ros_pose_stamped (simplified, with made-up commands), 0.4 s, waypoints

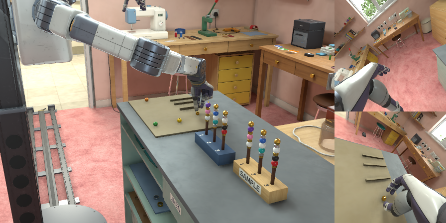R 604 -170 47, 0 0 -100, 70 72 0, 26, tips 14 26 124, 24 67 126, 7 68 126, -10 40 66, -21 39 60. L 500 375 385, 0 0 -100, -96 -29 0, 96, tips 15 12 123, 21 -106 124, 4 -106 125, -13 -107 122, -28 -104 102. Base. Camera -22 -1452 591, 33 87 -37, 93 -36 0
right_pose: {position: {x: 0.6043, y: -0.1702, z: 0.0466}, orientation: {x: 0.377, y: 0.926, z: 0.001, w: 0.001}}
right_gripper: {position: 0.0265}
right_thumb: {thumb_x: 0.0144, thumb_y: 0.0260, thumb_z: 0.1245}
right_index: {index_x: 0.0237, index_y: 0.0674, index_z: 0.1257}
right_middle: {middle_x: 0.0065, middle_y: 0.0676, middle_z: 0.1256}
right_ring: {ring_x: -0.0099, ring_y: 0.0399, ring_z: 0.0660}
right_little: {little_x: -0.0210, little_y: 0.0393, little_z: 0.0597}
left_pose: {position: {x: 0.4999, y: 0.3746, z: 0.3851}, orientation: {x: 0.802, y: -0.597, z: 0.000, w: 0.001}}
left_gripper: {position: 0.0960}
left_thumb: {thumb_x: 0.0150, thumb_y: 0.0120, thumb_z: 0.1231}
left_index: {index_x: 0.0211, index_y: -0.1057, index_z: 0.1242}
left_middle: {middle_x: 0.0040, middle_y: -0.1062, middle_z: 0.1253}
left_ring: {ring_x: -0.0126, ring_y: -0.1069, ring_z: 0.1215}
left_little: {little_x: -0.0282, little_y: -0.1044, little_z: 0.1022}
base: {forward: 0.0000, left: 0.0000, turn_left: 0.000}

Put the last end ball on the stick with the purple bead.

right_pose: {position: {x: 0.6038, y: -0.1700, z: 0.0220}, orientation: {x: 0.378, y: 0.926, z: 0.001, w: 0.000}}
right_gripper: {position: 0.0264}
right_thumb: {thumb_x: 0.0146, thumb_y: 0.0260, thumb_z: 0.1244}
right_index: {index_x: 0.0234, index_y: 0.0670, index_z: 0.1256}
right_middle: {middle_x: 0.0065, middle_y: 0.0675, middle_z: 0.1258}
right_ring: {ring_x: -0.0099, ring_y: 0.0398, ring_z: 0.0657}
right_little: {little_x: -0.0217, little_y: 0.0394, little_z: 0.0593}
left_pose: {position: {x: 0.5001, y: 0.3748, z: 0.3849}, orientation: {x: 0.802, y: -0.597, z: 0.000, w: 0.001}}
base: {forward: 0.0000, left: 0.0002, turn_left: 0.000}
